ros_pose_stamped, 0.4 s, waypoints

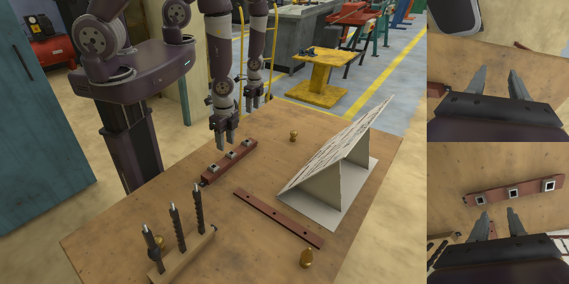R 342 -50 132, 2 1 -100, 35 94 2, 40. L 330 342 67, 0 -1 -100, 33 94 -1, 48. Base. Camera 588 -657 629, -35 72 -60, 92 40 -5
right_pose: {position: {x: 0.3420, y: -0.0500, z: 0.1320}, orientation: {x: 0.179, y: 0.984, z: 0.007, w: 0.008}}
right_gripper: {position: 0.0402}
left_pose: {position: {x: 0.3299, y: 0.3417, z: 0.0667}, orientation: {x: -0.170, y: -0.985, z: 0.004, w: 0.001}}
left_gripper: {position: 0.0482}
base: {forward: 0.0000, left: 0.0000, turn_left: 0.000}

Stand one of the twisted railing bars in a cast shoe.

right_pose: {position: {x: 0.3400, y: -0.1873, z: 0.2112}, orientation: {x: 0.197, y: 0.980, z: 0.003, w: 0.006}}
left_pose: {position: {x: 0.3300, y: 0.3415, z: 0.0667}, orientation: {x: -0.170, y: -0.985, z: 0.003, w: 0.000}}
base: {forward: -0.0001, left: 0.0002, turn_left: 0.000}
